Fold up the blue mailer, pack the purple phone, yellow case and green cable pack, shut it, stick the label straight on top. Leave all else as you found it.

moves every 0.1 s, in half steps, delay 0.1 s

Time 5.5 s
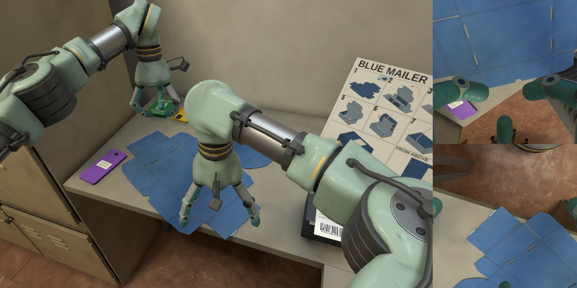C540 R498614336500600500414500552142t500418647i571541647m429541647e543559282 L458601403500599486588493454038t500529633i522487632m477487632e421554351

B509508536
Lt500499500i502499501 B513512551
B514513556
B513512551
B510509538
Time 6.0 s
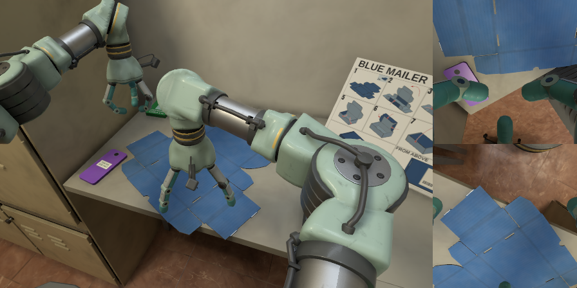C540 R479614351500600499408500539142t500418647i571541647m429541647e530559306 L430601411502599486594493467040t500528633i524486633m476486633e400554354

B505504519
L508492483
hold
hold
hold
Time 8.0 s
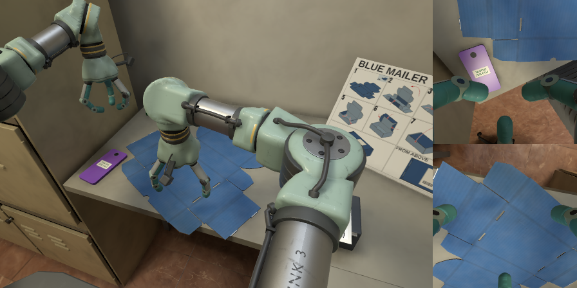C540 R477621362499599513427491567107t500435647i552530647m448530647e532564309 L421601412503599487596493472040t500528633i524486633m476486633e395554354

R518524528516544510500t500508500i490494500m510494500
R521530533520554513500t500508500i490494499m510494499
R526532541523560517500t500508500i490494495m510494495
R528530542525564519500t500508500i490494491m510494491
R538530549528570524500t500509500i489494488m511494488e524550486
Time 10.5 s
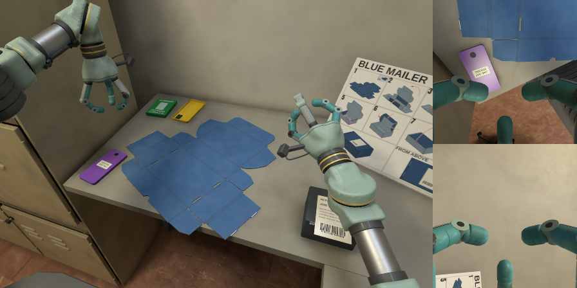C540 R547585385474472593541410485040t500472632i524514632m476514632e563617261 L421601412503599487596493472040t500528633i524486633m476486633e395554354

R429534415491434398500e549412491
R429550415477432402500e543398506
R427558420463434412500
R428554426454440424500
R424542434444450435500
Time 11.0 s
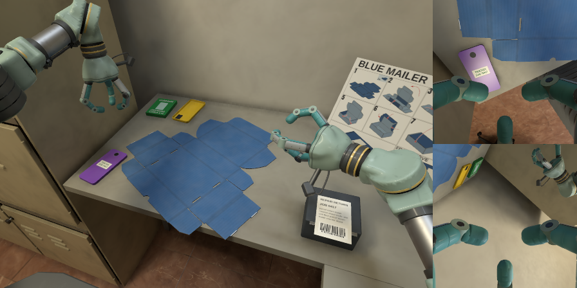C540 R531593367428516568475403496040t500472632i524514632m476514632e573600258 L422600412503599487596493472040t500528633i524486633m476486633e395554354

R415528442435460443500
R402512452430474448500
R391502463430488448500
R389492472436502449500
R390488480444512450500
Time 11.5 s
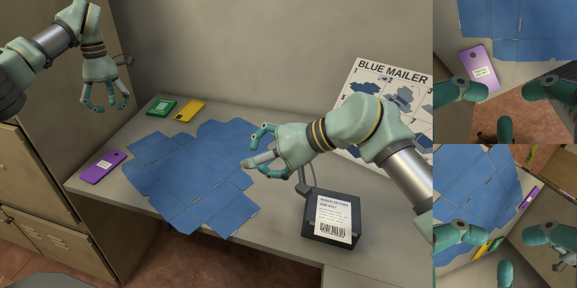C540 R513601355432568528437426524040t500472632i524514632m476514632e571578272 L421601412503599487596493472040t500528633i524486633m476486633e395554354

R403486484457520454500
R417488488468524458500
R428490488476526463500
R432492490483528464500
R430494490489530463500
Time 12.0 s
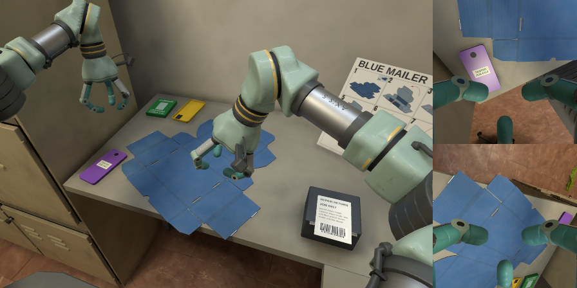C540 R494600351460591509424462552040t500472632i524514632m476514632e558560289 L421601412503599487596493472040t500528633i524486633m476486633e395554354

R430494490492534461500
R444496492497528468500
R467496495499518480500
hold
hold
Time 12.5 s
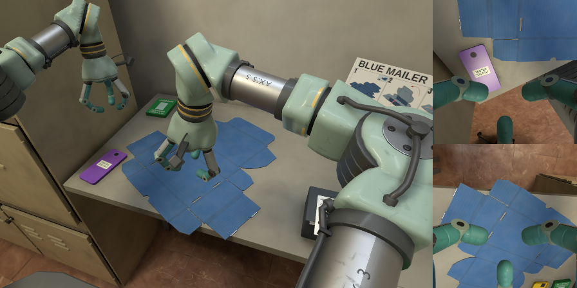C540 R482600350486599509430483569040t500472632i524514632m476514632e545550299 L421601412503599487596493472040t500528633i524486633m476486633e395554354

hold
hold
hold
hold
R499496496
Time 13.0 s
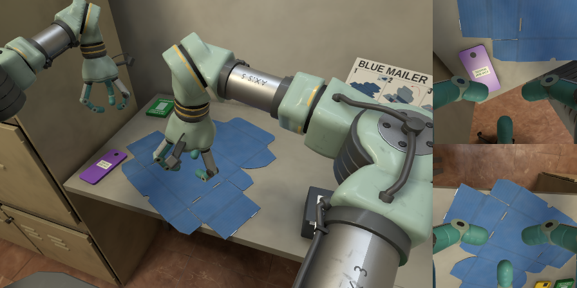C540 R482600350486599509430484570040t500472632i524514632m476514632e544549299 L421601412503599487596493472040t500528633i524486633m476486633e395554354

R499496494
hold
hold
hold
hold
R493498497501504496500
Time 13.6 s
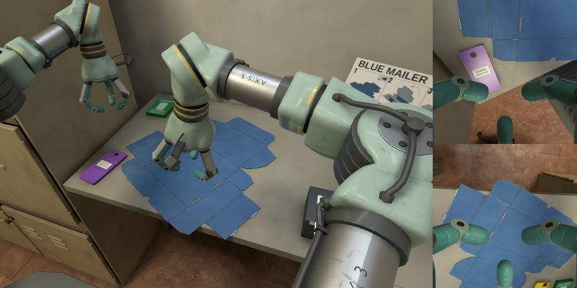C540 R482600350486599509430484570040t500472632i524514632m476514632e544549299 L421601412503599487596493472040t500528633i524486633m476486633e395554354

R487498496501508492500
R485498496501508492500
hold
hold
hold
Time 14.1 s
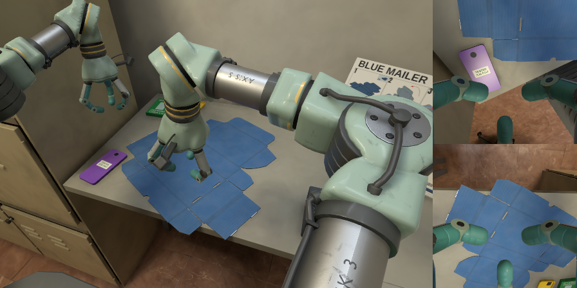C540 R480600350491599510432486572040t500472632i524514632m476514632e541548301 L421601412503599487596493472040t500528633i524486633m476486633e395554354

hold
hold
hold
R499504496e500512502 L499504492e514510500
R501514496e500524502 L499516492e514520500
R501532496e500538502 L501532492e514536500
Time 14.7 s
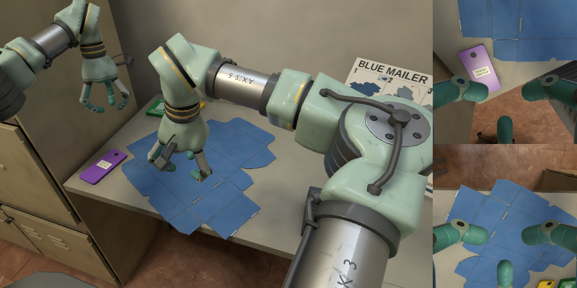C540 R480600350490599510432486572040t500472632i524514632m476514632e541548301 L421601412503599487596493472040t500528633i524486633m476486633e395554354

R502546498e500550502 L501546492e510550501
R500558498e500560502 L501558492e504560501
R500558498e500560502 L499558492e506562501
R500554498e498558502 L499554492e510558501
R500552498e498556502 L501552492e512556500
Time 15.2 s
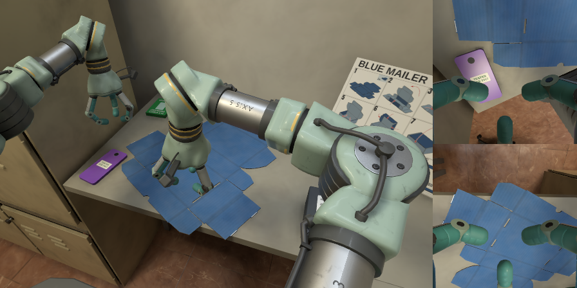C540 R480611350490599510432486572040t500472632i524514632m476514632e542558301 L421612412503599487596493472040t500528633i524486633m476486633e394564355

R501548496e498554502 L501550492e514554500
R501548496e500554502 L501550492e514554500
R502548498e500554500 L499550494e514554500
R500546498e498554502 L499548494e514552500
R500546498e498552502 L499546494e512552500
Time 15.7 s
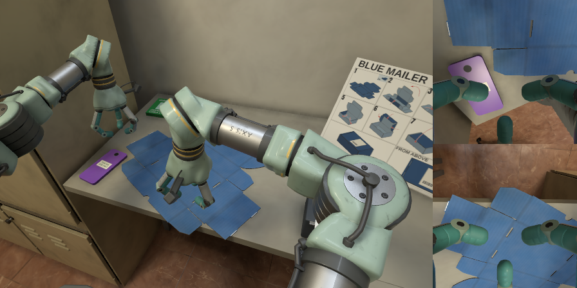C540 R480623350490599510432486572040t500472632i524514632m476514632e542571301 L421624412503599487596493472040t500528633i524486633m476486633e394577355

R500544498e498550502 L499542492e512550500
R500546498e498550500 L501544492e512552500
R500548498e498554500 L501548492e514552500
R499550496e498556500 L501552494e514556500
R501546496e500554500 L499548494e516554500
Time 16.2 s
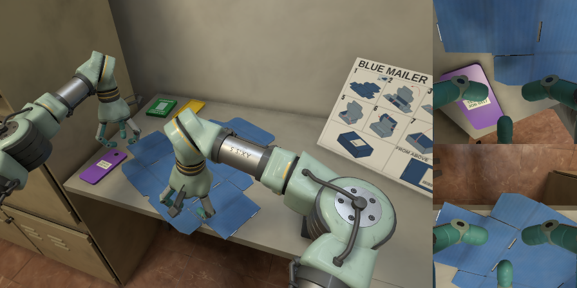C540 R480633350490599510432486572040t500472632i524514632m476514632e542579301 L421633412503599487596493472040t500528633i524486633m476486633e394585355

R502536498e498546500 L499536494e520546497
R502520498 L499520494e522530497
hold
hold
hold
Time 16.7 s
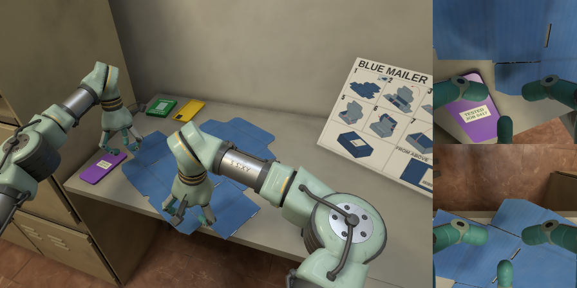C540 R480638349490599510432486572040t500472632i524514632m476514632e541587301 L421639412503599487596493472040t500528633i524486633m476486633e395593354

hold
hold
hold
R499516496 L499522492
R499534496 L497544490
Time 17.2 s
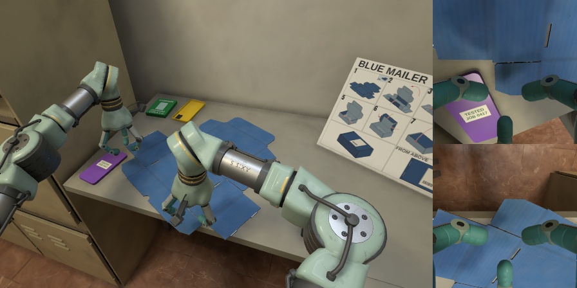C540 R480639349490599510432486572040t500472632i524514632m476514632e541587301 L421640412503599487596493472040t500528633i524486633m476486633e395593354

R499554496 L496564488
R498560498502500500500 L498566488
R498556500 L501554490
R496546501 L503542492
R498536500 L501532494
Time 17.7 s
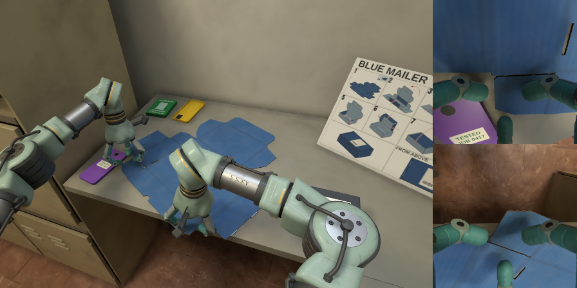C540 R480650350491599511432486572040t500472632i524514632m476514632e542595302 L421652411503599487596493472040t500528633i524487632m476486633e388602356

R498528498 L501526496
L499520496
Li501499502
hold
Li502498503
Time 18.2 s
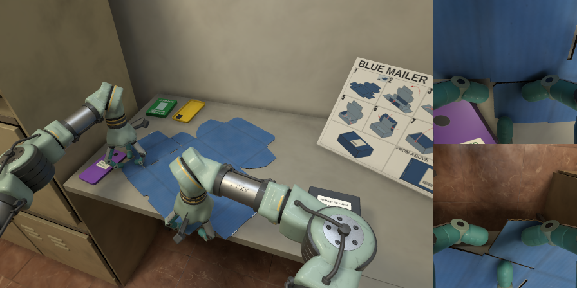C540 R480654350490599511432485572040t500472632i524514632m476514632e542597303 L421654411503599488596493472040t500528632i523487631m475486632e388603356

R502504500m500500501 Lt500500501
Ri501500501 Li502498504m500500502
R498502502i501500502 L501512494
R493500507 L503504492
R488498512 L506502487t500500501i503498504
R484498515 L510500482i503498505m500501502
R489498510i501502502 L515502478
R502500498i501503502m499501501 L517502475
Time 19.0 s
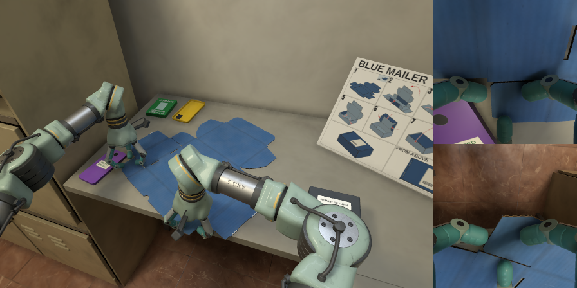C540 R478653352490599511432486572039t500472632i524512632m476513632e540597304 L422653410503599488596494472041t500528633i524484633m476486634e386603356

R514500486 L520504471i502501503m500500499
R523500478 L525506466496500499500i500503502
R530500471500498500500t500501500 L530508459i499505501
R537500466500496500500 L533508453496498499500i499506501
R544500459500494500500i502502501 L538508440496494499500
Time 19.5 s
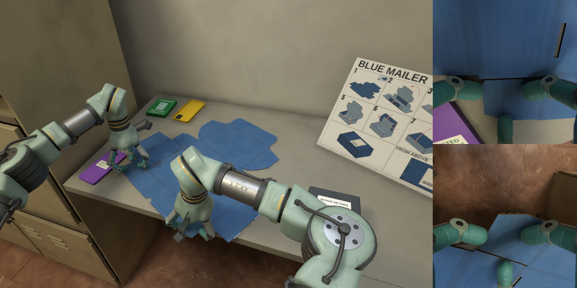C540 R481653348490599511432486572040t500471633i524514633m476514633e545597301 L426653405503599488596494473043t500528633i527482634m476486633e382604355

R550500454500490500500t500502500 L538508428496492501500i498507500
R555500449500488500500 L536508416496488501500i497507500e474536500
R559500447500484500500 L532508404496486501500
R559500447500480500500 L527508397496482499500i496507500
R555502449498476500500t500503499 L520506390496478499500i496507500
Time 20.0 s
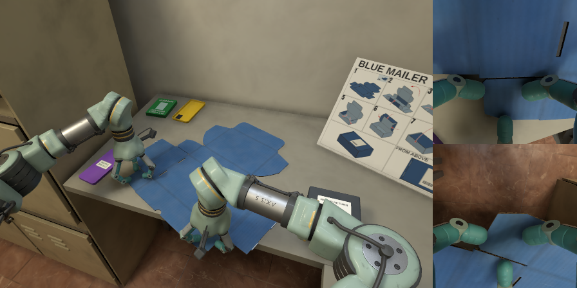C540 R492653339490599510427485566041t500471633i525515633m476514632e557597291 L432653391504599489598494481042t500528633i527484634m476486633e375610355

R550500454498472500500 L512508389496474499500i495507499
R544500459500472500500t500504498i499499499 L506506388494472499500i495506499
R537500466500472500500 L502508393494474499500i494506499e468534491
R532500473500472500500t500506497 L500506401494474499500i494506499
R525500480500474500500 L499506411496476499500i493506499
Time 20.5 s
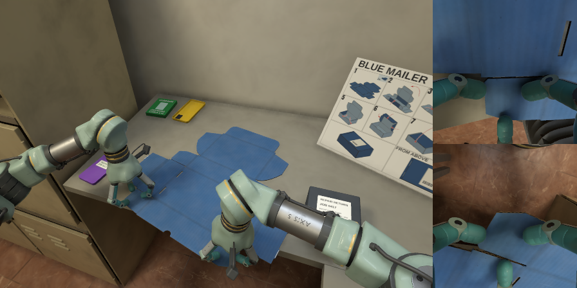C540 R502653330488599508415485551042t500469634i525515633m476514632e565597281 L434653370507599490600493499042t500528633i527486633m476486633e366616353

R520500485500476500500t500507497i500499500m499501502 L497506422496478501500
R512500488500480500500 L498506432496482501500i493506499
R509498491498482500500t500507497m498501502 L497506442496486501500i493506499
R505498493498486500500t500507497 L499502454496488499500i493507498
R505500495500488500500t500508497 L498498462498490498500i492508496e492504497
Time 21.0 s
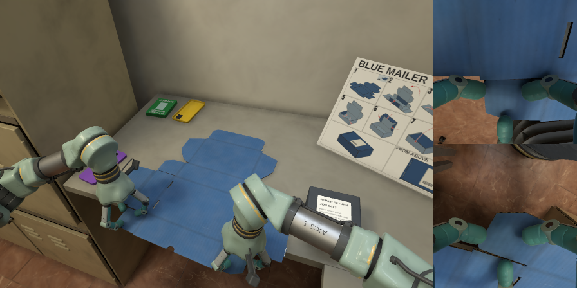C540 R506654327487599506409485539041t500470633i525514633m477514632e567597277 L433654357508599490599493514042t500528633i526484635m476486633e364620351

R501500496500492500500t500508497 L500498472i492508495
R500500498500494500500 Li491508495
R501496496 L499496492i491508494
R511492494t500507496 L490490499i491509494
R515480492t500507496m497499501 L484478502i491509494
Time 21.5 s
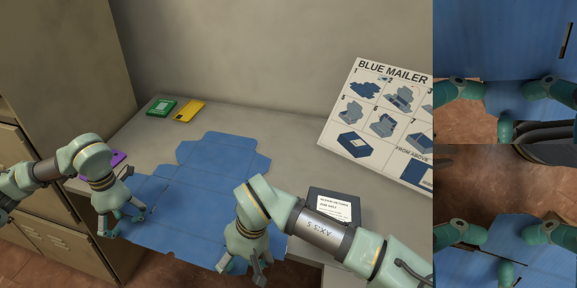C540 R508653326487599505407486534040t500472633i525514633m476515633e568597276 L432654352509599490598493519041t500528633i525484634m476486633e362620351

R515460492m498499501 L486458502i493508495
R509454495t500503499m500499500 L492454501500500500500i496504496
Rt500498502m502500499 L496466499i498501497
R500484498t500495503 Li500500498
Rt500495502 Li501499499m500498500
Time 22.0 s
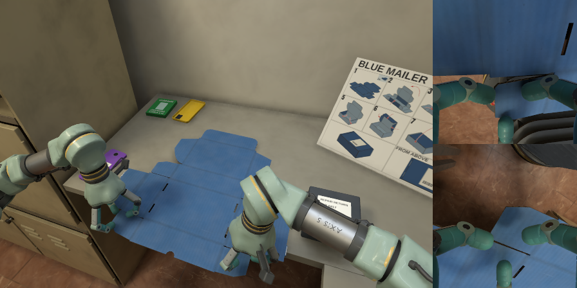C540 R510647325486599505407486533037t500477631i525514633m475514633e569593274 L430648353509599489598493518035t500528633i519491630m476487632e360615351

Rt500496501 Li501498500
Li502497501
hold
Li503497502
L500496498m500501500
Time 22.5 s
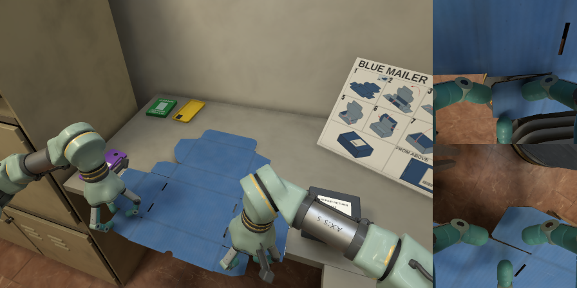C540 R510647325486599505407486533040t500472632i525514633m476514633e569593274 L430647353509599489598493518038t500528633i522488631m476485632e360615351

hold
L498496498i501499501
hold
hold
R497506494500502500500 L500498498500482500500
R495516491 L498498498500464500500
